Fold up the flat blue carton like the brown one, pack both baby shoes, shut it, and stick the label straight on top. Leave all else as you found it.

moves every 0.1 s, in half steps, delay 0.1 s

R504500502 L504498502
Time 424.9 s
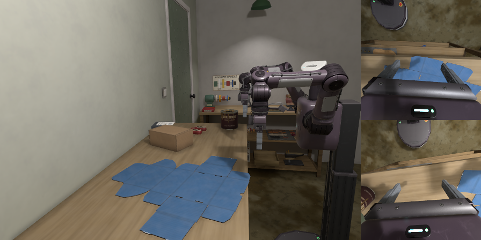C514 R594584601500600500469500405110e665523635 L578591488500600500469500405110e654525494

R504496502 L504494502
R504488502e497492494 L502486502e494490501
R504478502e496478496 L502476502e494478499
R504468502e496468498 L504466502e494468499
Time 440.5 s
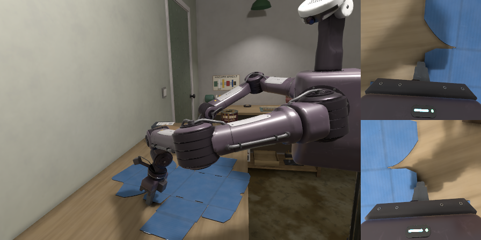C514 R508628538470594517547499588000e594529545 L461631451470594515546501589000e506547372

R486452465496500502500e485480488 L506498503
R474464440485500508500e489490491
R461478418471500515500e489510495
R458502406464498518500e492528499
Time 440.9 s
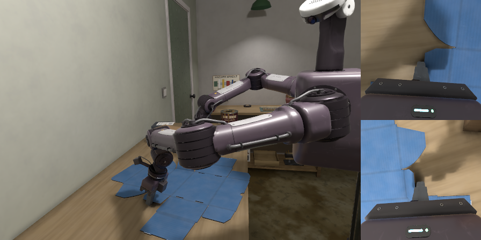C514 R502619527465593507547511588000e593527544 L462631451469594516547500588000e506547372

R462508426466500518500
R469522437466500518500 L502498504
R474530446470500517500 L505494506
R486530463481498512500 L509478511
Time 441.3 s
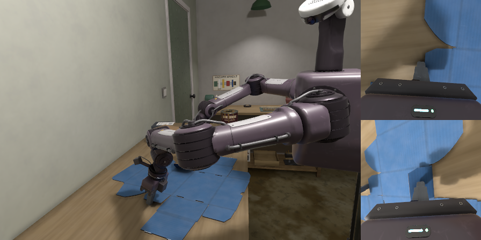C514 R495623514455588486544536582000e594533545 L461632451470594516547500588000e506547372

R494526481 L512460515
R499522492 L516452520
R502518496 L519452530502500500500
L530464553513500493500
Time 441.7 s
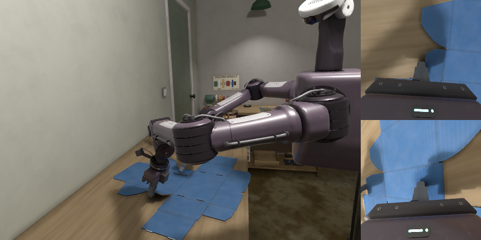C514 R493629510451585481542542581000e593539545 L464622456469594516546500589000e506543375

R504510500 L542480574527500485500
L547502583534502482500
L536510573534500482500
L533522561534500482500e505532493
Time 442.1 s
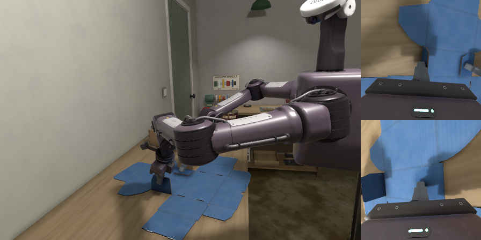C514 R493629510451585481542542580000e593539545 L472620470479592534545478586000e506546375

L528532553531500485500
L520532534519500490500
L512528519
L507524509
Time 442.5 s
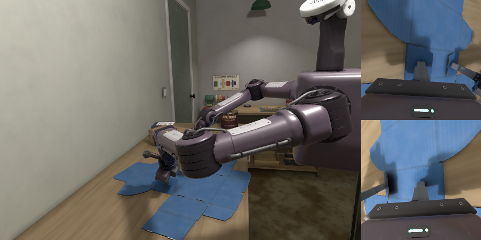C514 R493629510451585481542542580000e593539545 L477627480488586550542459581000e507554375

R504504502 L502514502
R507480507 L497482492
R512454517 L492450483
R517434526506502497500 L487434471494500505500
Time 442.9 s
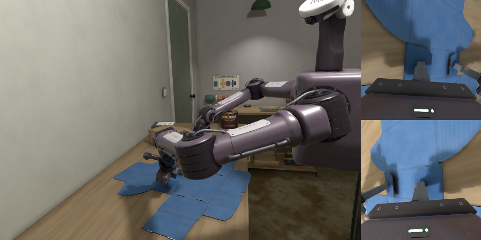C514 R493624512451585481542542580000e595537546 L476624479488586550542459581000e507552373

R528432533513500493500 L489432457487500507500
R550436539521500490500e517444504 L497436434481500510500
R570448539525500487500e523448506 L507446415475500513500
R586474531525500487500 L522476407475500513500
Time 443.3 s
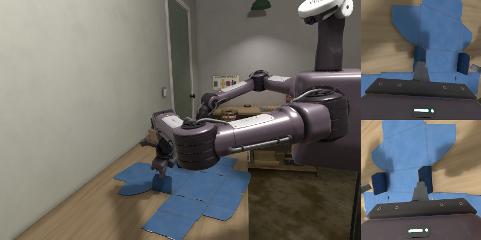C514 R504611520457590494545527585000e601526548 L474611465481590538545473585000e507543367

R597504520523500488500 L537504410477500510500
R600520512519500488500 L547518415481500508500
R597522502515500490500 L554520422485500508500
R593524490510500495500 L565526429488500505500
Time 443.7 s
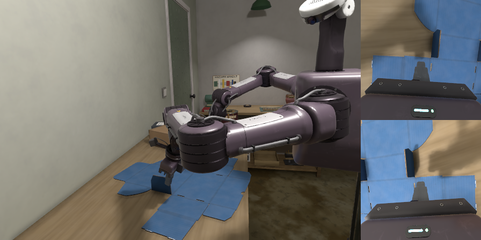C514 R522613523464593506546512588000e609524551 L482612448475593526546488588000e509542359

R592524480508500497500e535504510 L572526436492500503500e518500460
R592526476506500495500 L574526438492500503500
R590524474506500495500 L572524440494500503500
R592526476506500495500 L572526440494500503500
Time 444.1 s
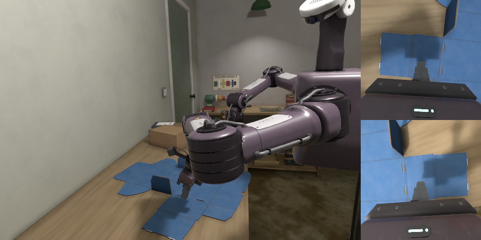C514 R542618519467594511546506588000e618525554 L498618434472594520546495588000e513542348

R590528476506500497500 L570526442494500503500
R582536477506500497500 L565534447494500503500
R568540481504500498500 L555540454494500501500
R539524490 L533526474
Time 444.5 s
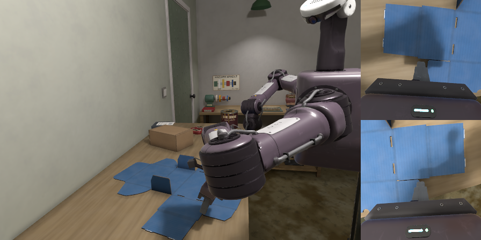C514 R561626513469594515546501589000e625530556 L512625422470594517546499589000e518545340

R514508497 L511508491
hold
hold
hold
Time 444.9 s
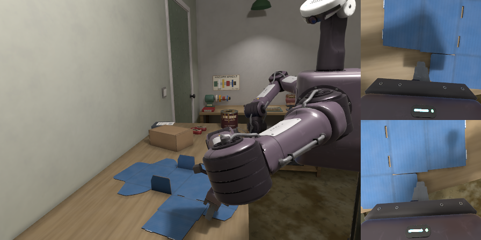C514 R564628513469594515547501589000e627532556 L514628419470594516546500589000e520546338

hold
hold
hold
hold
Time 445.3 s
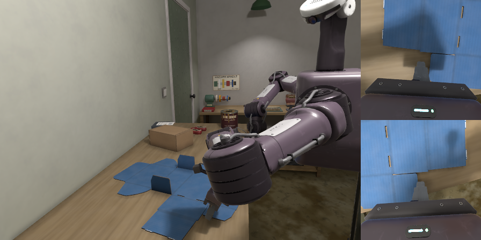C514 R564628512469594515546501589000e627532556 L515628419470594516546500589000e520546338

R505510506 L509510509
R507520509500502500500e512518503 L514522517500502502500
R506518503e504520502 L512520517
R502512496e492516501 L509510511500500500500
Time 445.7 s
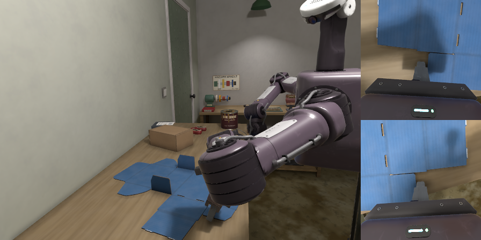C514 R565631513470594516547501588000e629535556 L516631422470594516547500588000e518548342

R497504488e480510498 L509504509e490500517
R494498485 L507500511
R495498488 L505498510
R497494488 L507492507
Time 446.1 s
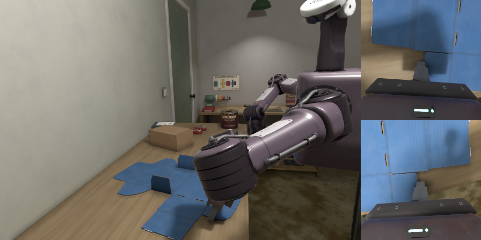C514 R564631512470594517548500588000e626536556 L517632424469594515547501589000e516549345

R495482488 L509480509
R495466487 L509466511
R494458483 L512460515e488476515
R496462484 L511462513e488468517
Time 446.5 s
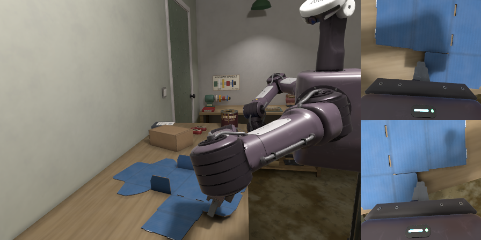C514 R563627511470594517548499588000e625534556 L517627424469594515547502588000e515547346

R504482498 L504482498e499470492
R510508515 L494506483e513480470
R512534515 L494532483e516502476
R509546507 L499548490e509516489
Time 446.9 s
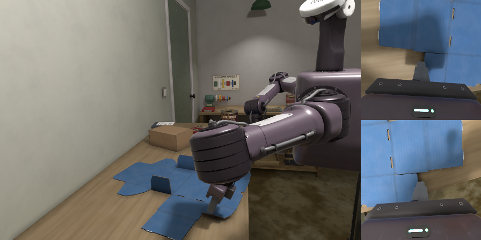C514 R564626513470594516547500588000e628533556 L517625423470594516547500588000e515541345

R499532494 L504534504e499518508
R492512485 L510508517e486508524
L510480515
L509460513
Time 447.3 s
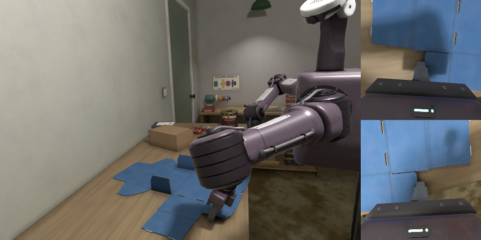C514 R564632512470594516547500588000e626536556 L517630424469594515547501589000e514543347

L514452521e483472528
L521454532504502498500e478458541
L532466555515502492500e487466532
L544480578529502485500
